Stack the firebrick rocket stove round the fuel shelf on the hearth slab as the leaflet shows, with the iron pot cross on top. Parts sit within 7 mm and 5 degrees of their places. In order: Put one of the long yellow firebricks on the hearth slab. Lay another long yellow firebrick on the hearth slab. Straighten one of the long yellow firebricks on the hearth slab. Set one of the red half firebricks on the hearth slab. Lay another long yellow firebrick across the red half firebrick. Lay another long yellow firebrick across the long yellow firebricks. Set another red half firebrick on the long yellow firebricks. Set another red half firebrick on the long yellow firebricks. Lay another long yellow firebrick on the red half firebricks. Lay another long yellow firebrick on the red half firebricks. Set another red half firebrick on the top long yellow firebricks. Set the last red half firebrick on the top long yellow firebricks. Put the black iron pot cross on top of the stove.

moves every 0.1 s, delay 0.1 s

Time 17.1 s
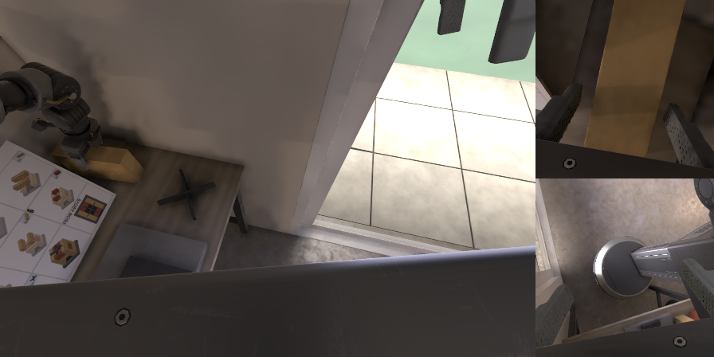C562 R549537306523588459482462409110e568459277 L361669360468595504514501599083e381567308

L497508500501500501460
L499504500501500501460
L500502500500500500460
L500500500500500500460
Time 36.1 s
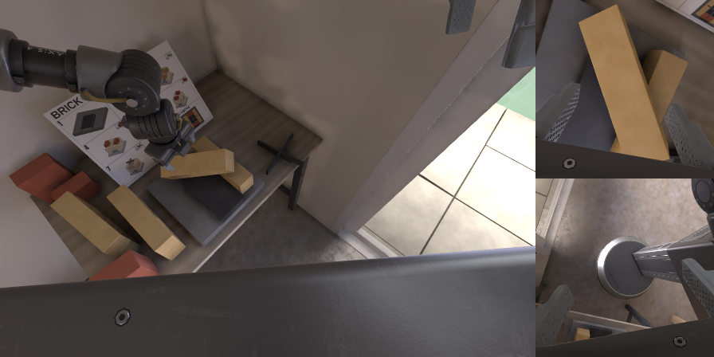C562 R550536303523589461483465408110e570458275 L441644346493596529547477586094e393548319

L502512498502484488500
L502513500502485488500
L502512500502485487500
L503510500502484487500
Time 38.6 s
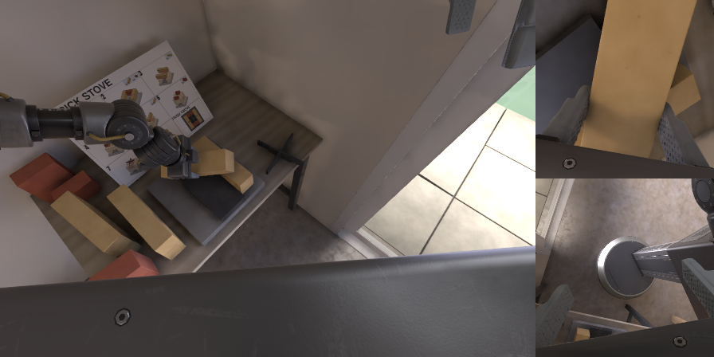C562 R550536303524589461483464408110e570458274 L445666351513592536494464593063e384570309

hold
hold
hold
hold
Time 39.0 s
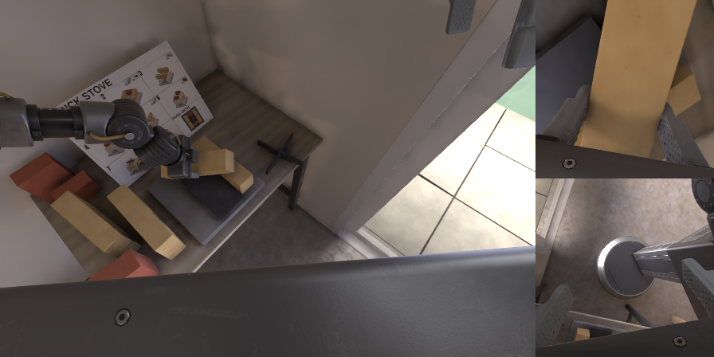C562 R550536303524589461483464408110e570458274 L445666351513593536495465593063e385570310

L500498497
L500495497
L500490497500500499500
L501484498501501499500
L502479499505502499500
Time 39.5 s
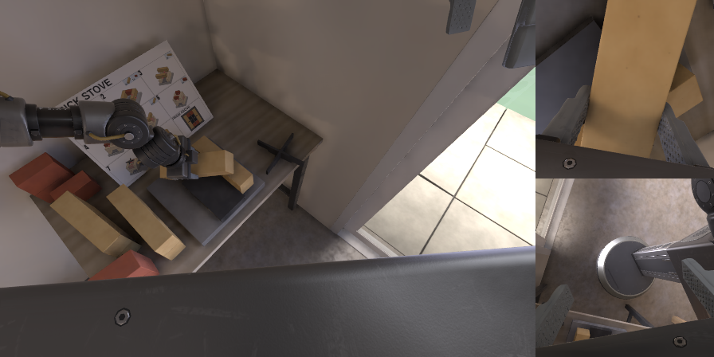C562 R550536303524589461483464408110e571458273 L445665350513593535495466594063e384569309

L503479499509505500500
L503478495511507500500
L505481493512509500500
L507485491514510500500e483503486
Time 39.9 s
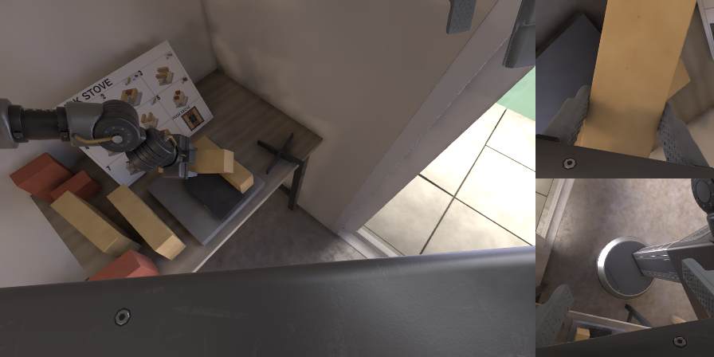C562 R550536303524589461483464408110e570458273 L446659349516588545504453588063e379568306

L508493489514511500500e484511483
L508495489515511500500e483517479
L509497488515512500500e484522476
L509498488516512500500e485524475
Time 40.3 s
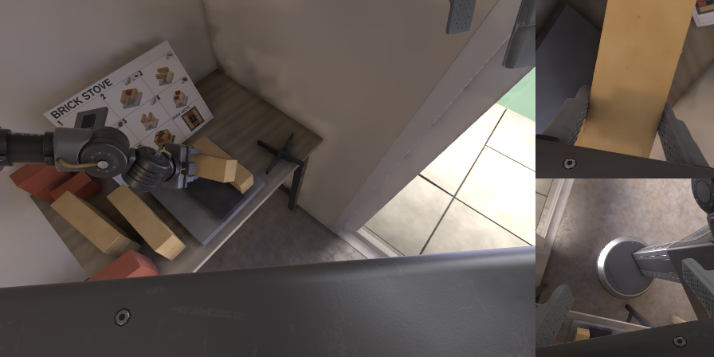C562 R550536303524589461483464408110e571458273 L450658346524578558519438576063e374574299

L508498488516511500500e488526475
L507499488515511499500e492526477
L507499489514510499500
L507499490514509499500
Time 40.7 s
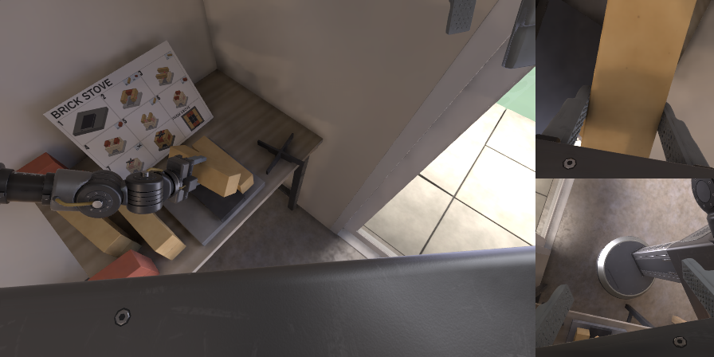C562 R550536303524589461483464408110e571458274 L453660342533566568530425558063e370584290

L507499491512508500500
L506501492510507500500
L505501494508505499500
L503501496506503499500
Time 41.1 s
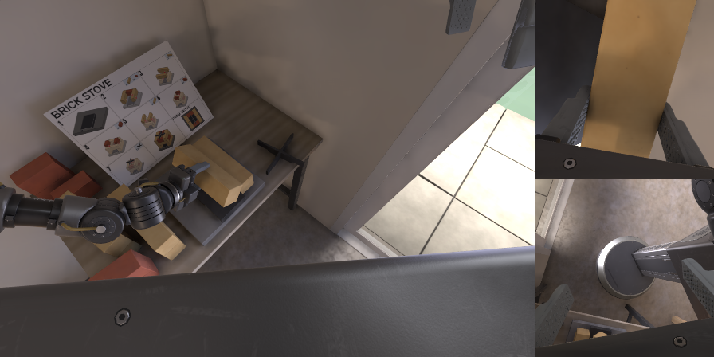C562 R550536303524589461483464408110e571458274 L455662339540557572536418545063e370591286

L502499498505502499500
L501497498
hold
hold
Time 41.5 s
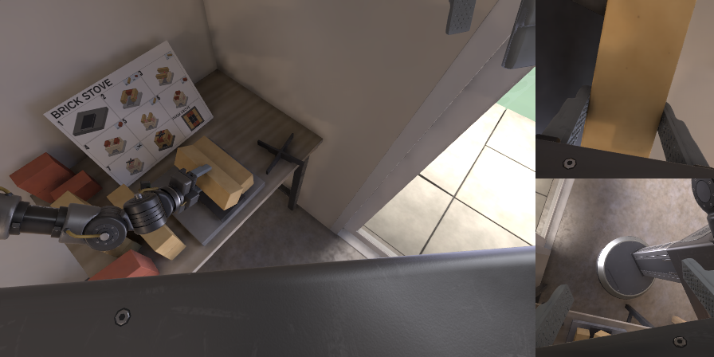C562 R550536303524589461483464408110e571458274 L455663339541555573537417542063e371593285

hold
L501498499
L502502500
L502507500
L502509499
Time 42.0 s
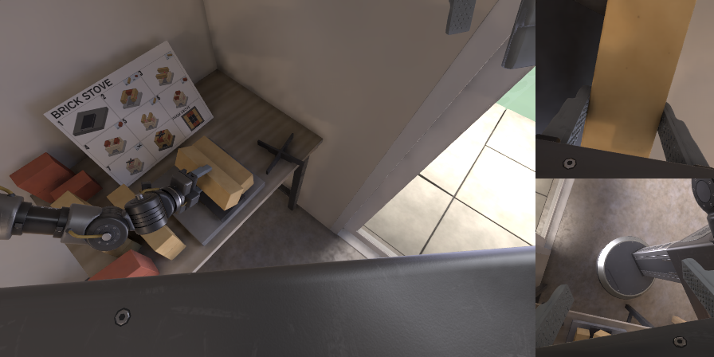C562 R550536303524589461483464408110e571458274 L455665339541555573537417542063e371593285

L501509499
L501506499e505506501
L500502499
L501502499501500499511
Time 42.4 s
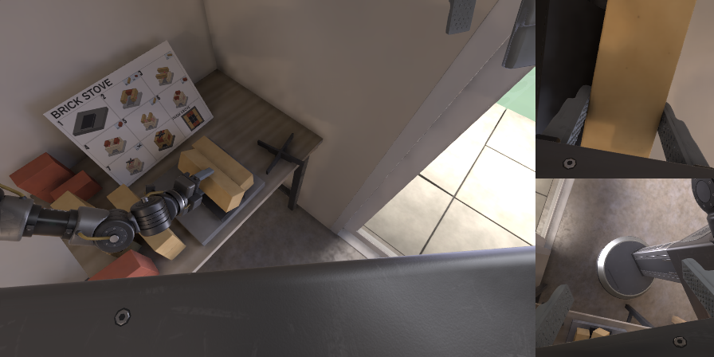C562 R550536303524589461483464408110e571458274 L456670340541555573537417542063e374596285

L501502499
hold
hold
hold
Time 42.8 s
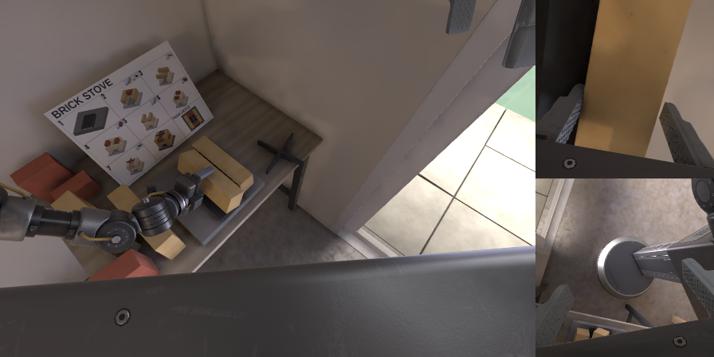C562 R550536303524589461483465408110e570458274 L456670340541554574536416541075e374597286

L499500498
L498499497
L496497495
L495495493
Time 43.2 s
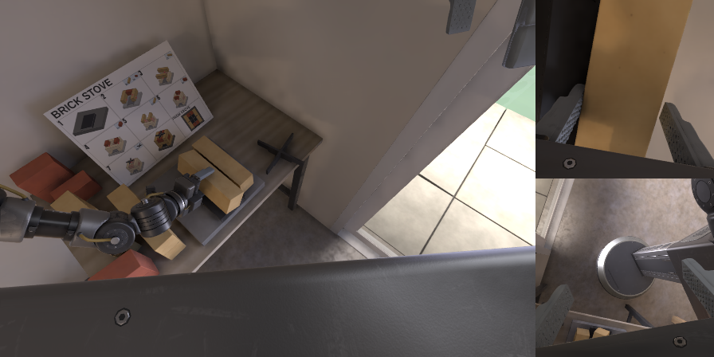C562 R550536303524589461483464408110e570458274 L455670339541554574536416541075e373597285

L493493491
L491492489
L489489487
L488488487
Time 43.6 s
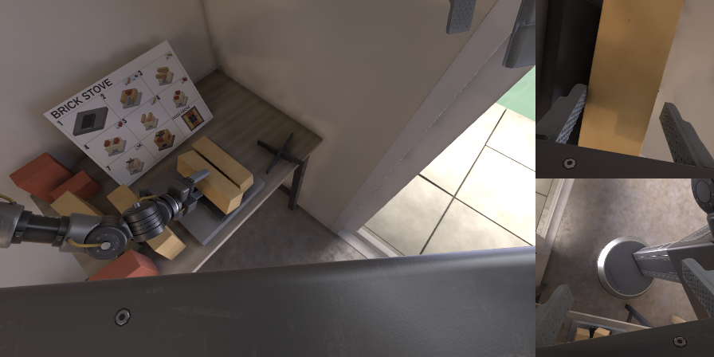C562 R550536303524589461483464408110e570458274 L452667336541554574536416541075e371595283

L490488489499500501500
L493489492497500503500
L497490495495500506500e492489498
L498490496493500508509e494486503
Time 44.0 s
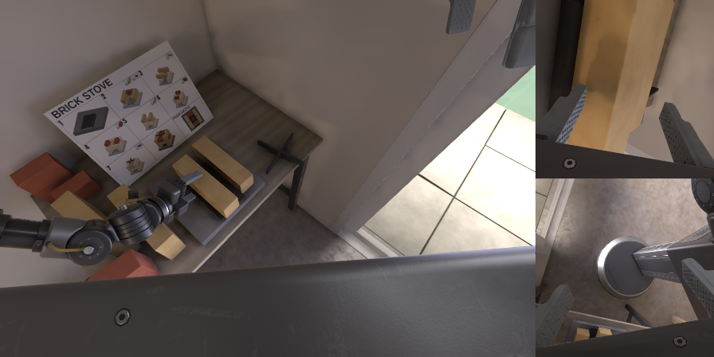C562 R550536303524589461483464408110e570458274 L449662332539558572539419544074e365591279

L500490497491499510500e497482511
L501490497490499510500e502476522
L503490497489499511500e508469533
L505489498488500512500e518461545
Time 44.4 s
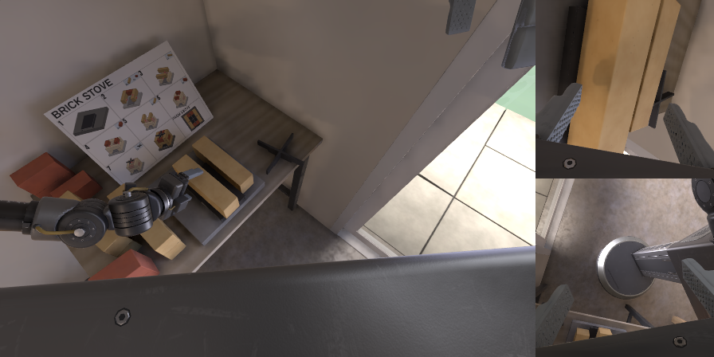C562 R550536303524589461483464408110e570458274 L449658331530571563549432554083e366582287

L506489499489500512500e532454556
L505490500489499512500e548451563
L505491500489499513500e566449565
L506490501487498515500e580450562
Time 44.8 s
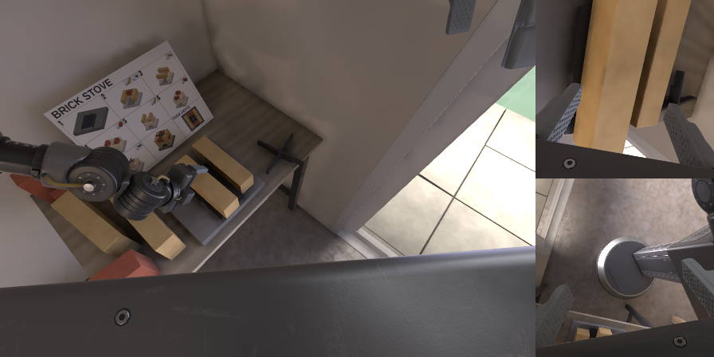C562 R550536303524589461483465408110e571458274 L451655330519582554557446562083e375570303

L507490502486498517500e583454552
L508490502486498517500e577460536
L509491501486498517500e568468525
L510492501486498517500
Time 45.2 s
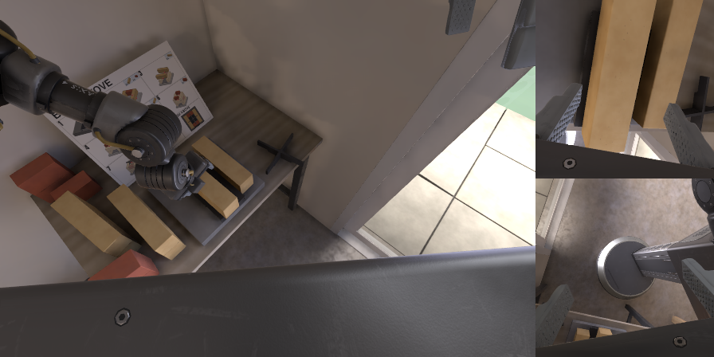C562 R550536303524589461483464408110e570458274 L454651331501592539565470570083e403552322

L510492500487498515500
L509493500489498512500
L507495500492499509500
L505497500495499506500
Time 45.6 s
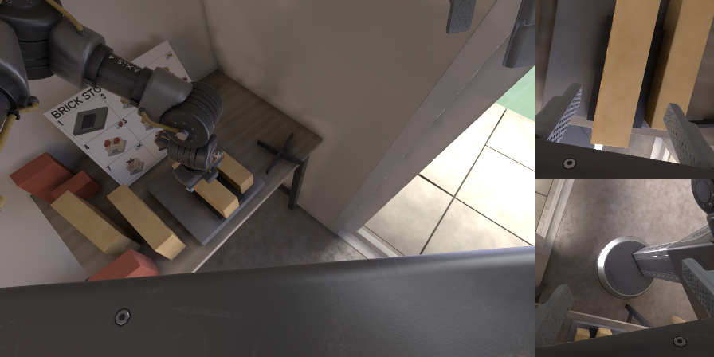C562 R550536303524589461483464408110e570458274 L458648331481596522566496575083e425544327

L502498499497500503500
hold
L500500500
hold
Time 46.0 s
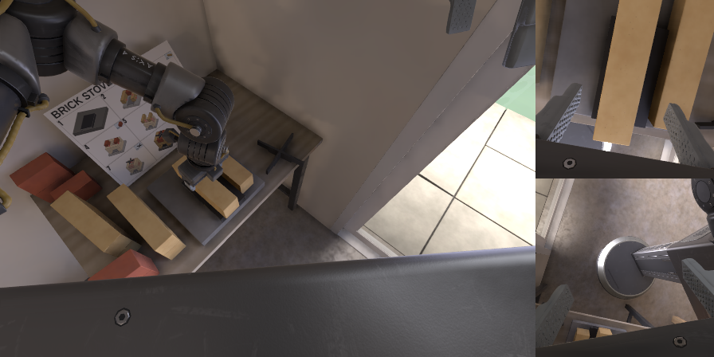C562 R550536303524589461483464408110e570458274 L459647331479596520567499575083e428544327

hold
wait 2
L499501500
L499501501
hold
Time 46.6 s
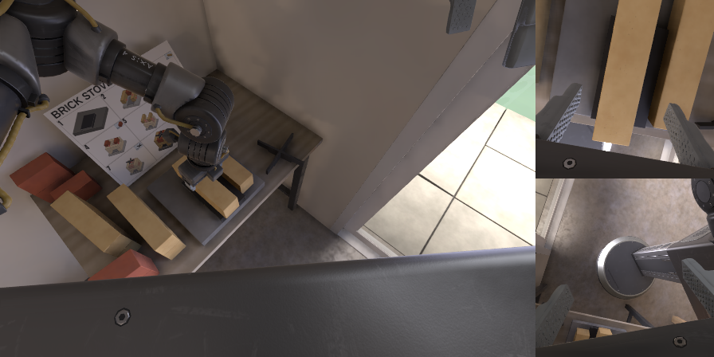C562 R550536303524589461483464408110e570458274 L459647331479596520567499575083e427544328

hold
hold
L498504501500500501500
L497511502
L494521505500499502500
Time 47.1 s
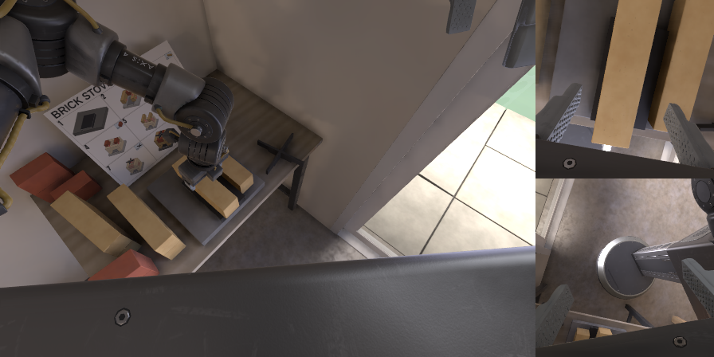C562 R550536303523589461483464408110e570458274 L458649332478596520567500575083e428545328

L492530508
L490535510501500501500
L489536509
L491533507501500500500
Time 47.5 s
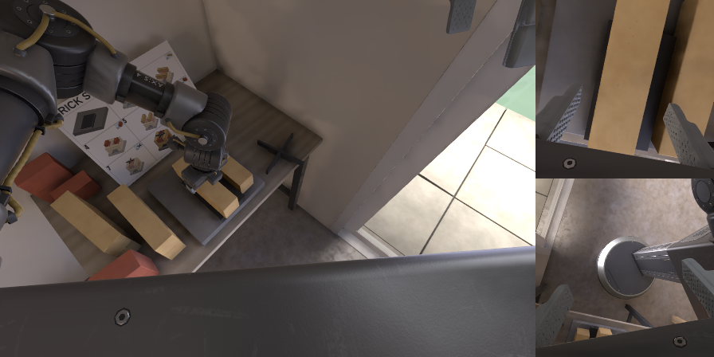C562 R550536303523589461483464408110e570458274 L455662335476595520566501575083e426556327

L492528506
L494523505e492525495
L496517505
L497512503
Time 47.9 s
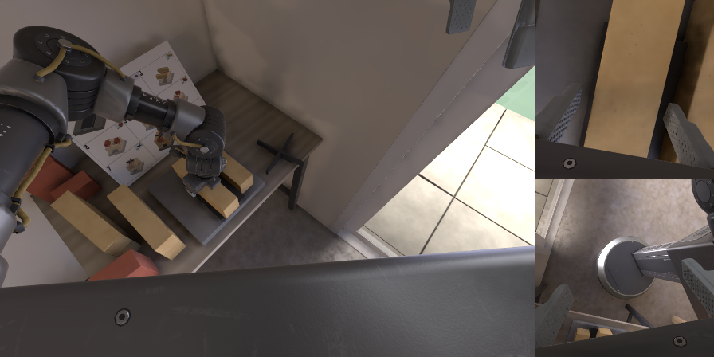C562 R550536303524589461483465408110e571458275 L452672337476595520566501575083e424566325

L498507502500500500460
L499504500500500500460
L500502500500500500460
L500501500500500500460
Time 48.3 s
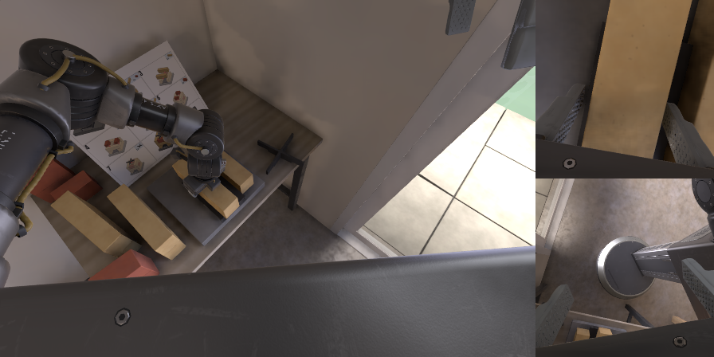C562 R550536303524589461483464408110e571458275 L452675338476595520566501575063e424567325

L500500500500500500460
L500500500500500500490
L500500500500500500490
L500500500500500500490
L500499500
L500496500
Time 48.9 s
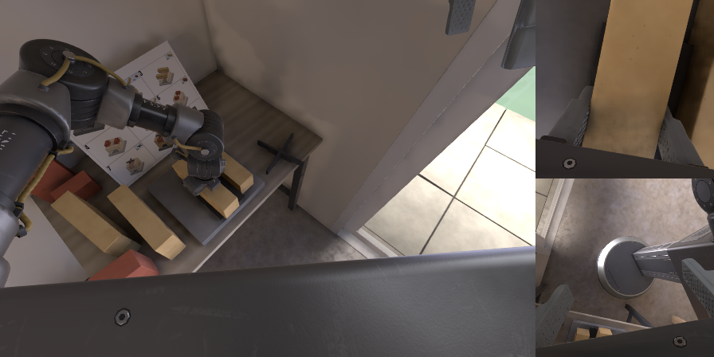C562 R550536303524589461483464408110e571458275 L452675338476595520566501575057e423567325

L499490500
L497478499
L494467497
L488460492
